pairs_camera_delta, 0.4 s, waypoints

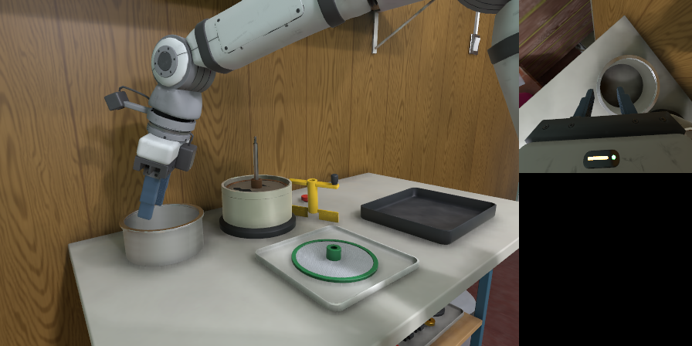R -175 50 510, -31 90 31, 2 -32 95, 42. Camera 262, -3 -97 -22

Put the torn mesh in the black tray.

position x=+95 y=-110 z=+76 rotation rx=-1.7 ry=+9.6 rz=+7.5
